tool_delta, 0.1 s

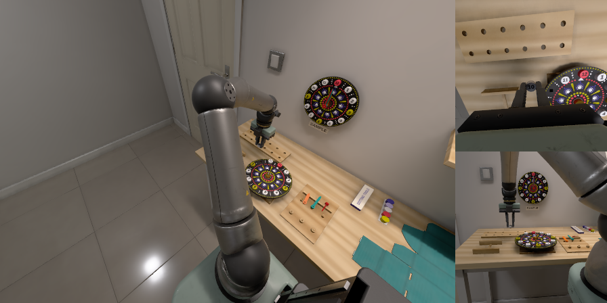R 162 574 613, 0 100 1, 67 1 -74, 19. Base. Camera 672, 0 72 70, 100 0 0

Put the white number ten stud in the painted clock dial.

R472536509499500501481
